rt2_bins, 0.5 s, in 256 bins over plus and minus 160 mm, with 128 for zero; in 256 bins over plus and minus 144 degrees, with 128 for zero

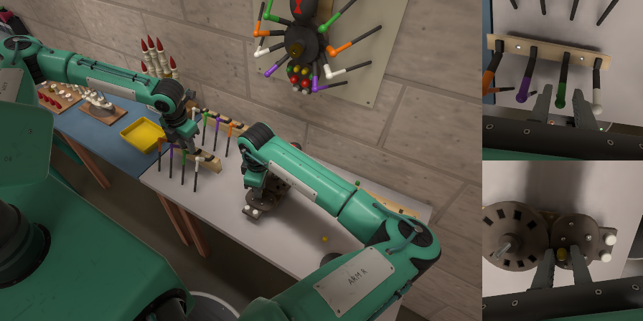R 511 -40 74, 0 0 -100, -97 -25 0, 23. L 501 221 125, 4 0 -100, -1 -100 0, 30. Base. Camera 103 -323 801, 50 41 -76, 56 -82 -8

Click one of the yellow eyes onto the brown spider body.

0 128 128 139 128 128 128 211 128 128 128 128 128 128 186 128 128 128
